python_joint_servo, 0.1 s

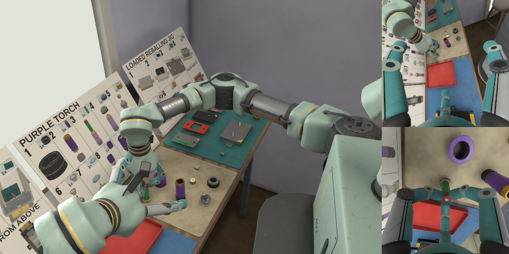R joints 87 34 -88 88 -128 109 42, 552 -192 55, 0 0 -100, -91 40 0, 13, tips 0 -12 131, 14 8 132, -13 8 132. L joints 73 32 -40 110 -104 97 -133, 450 22 282, -3 -80 -60, -100 0 5, 142, tips 0 82 147, 71 -41 147, -71 -41 147. Torso joints 313. Camera 233 420 794, 22 -76 -61, -96 -27 -1
right.servo_j([1.511, 0.598, -1.537, 1.539, -2.242, 1.910, 0.740])
right.gripper.move(0.013)
right.move_thumb(0.000, -0.012, 0.131)
right.move_index(0.014, 0.008, 0.132)
right.move_middle(-0.013, 0.008, 0.132)
left.servo_j([1.266, 0.566, -0.707, 1.917, -1.820, 1.698, -2.314])
left.gripper.move(0.142)
left.move_thumb(0.000, 0.082, 0.147)
left.move_index(0.071, -0.041, 0.147)
left.move_middle(-0.071, -0.041, 0.147)
torso.move(0.313)

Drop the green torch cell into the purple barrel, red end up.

right.servo_j([1.545, 0.599, -1.541, 1.541, -2.226, 1.933, 0.704])
right.gripper.move(0.000)
right.move_thumb(0.000, -0.001, 0.123)
right.move_index(-0.002, 0.000, 0.119)
right.move_middle(0.002, 0.000, 0.119)
